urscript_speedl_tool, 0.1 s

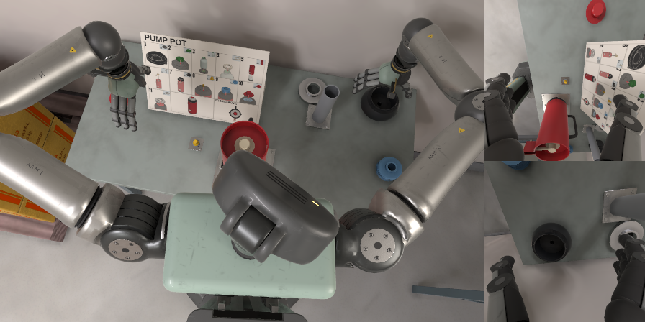R 469 1058 577, 0 100 -1, -98 0 22, 126, tips 0 -89 137, 23 87 138, 0 87 139, -23 87 138. L -289 890 461, 0 100 1, 26 -1 96, 126, tips 0 87 137, 23 -86 139, 0 -86 139, -23 -86 139. Base. Camera 1225, 0 95 30, 100 0 0

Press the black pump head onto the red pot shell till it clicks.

speedl(in_tool([-0.112, -0.123, 0.151, 0.00, 0.00, 0.00]), a=5) # right
rq_move(0) # right
set_thumb([0.000, 0.000, 0.000]) # right
set_index([0.000, 0.000, 0.000]) # right
set_middle([0.000, 0.000, 0.000]) # right
set_ring([0.000, 0.000, 0.000]) # right
speedl(in_tool([0.000, 0.000, 0.000, 0.00, 0.00, 0.00]), a=5) # left
rq_move(0) # left
set_thumb([0.000, 0.000, 0.000]) # left
set_index([0.000, 0.000, 0.000]) # left
set_middle([0.000, 0.000, 0.000]) # left
set_ring([0.000, 0.000, 0.000]) # left
set_base([0.000, 0.000, 0.00])
